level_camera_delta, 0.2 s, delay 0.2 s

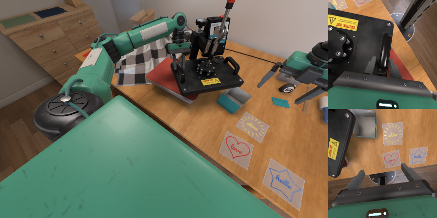R 407 294 259, 0 100 0, 78 0 -63, 110. L 90 409 553, 11 87 -49, -98 0 -21, 38. Camera 631, 0 84 54, 100 0 0

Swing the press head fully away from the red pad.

R500500500500500500500 L500500500500500500495
